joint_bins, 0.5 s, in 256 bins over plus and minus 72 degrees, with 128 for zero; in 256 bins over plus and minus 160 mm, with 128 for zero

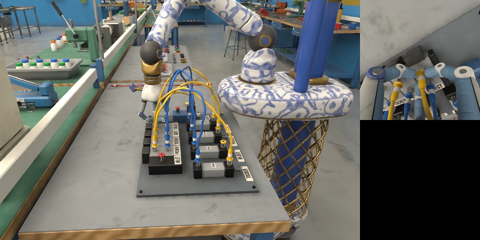R joints 5 50 40 100 -42 47 -154, 496 194 871, -1 0 -100, -87 -49 1, 19, tips 0 -16 132, 16 8 133, -17 8 133. Torso joints 569. Base. Camera 448 1068 1309, -5 -89 -45, -100 5 -1

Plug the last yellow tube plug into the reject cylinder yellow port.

129 126 129 128 129 130 127 52 128 125 129 131 130 128 125 130 128 128 128 128 128
